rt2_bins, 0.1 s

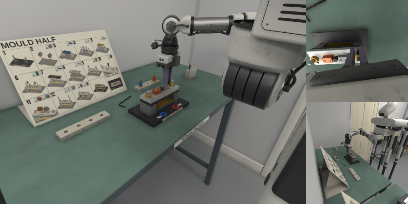R 606 -157 98, 0 0 -100, 21 -98 0, 14. Base. Camera 138 403 418, 60 -62 -51, -70 -71 4

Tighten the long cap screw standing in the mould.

0 128 129 128 128 128 167 223 128 128 128
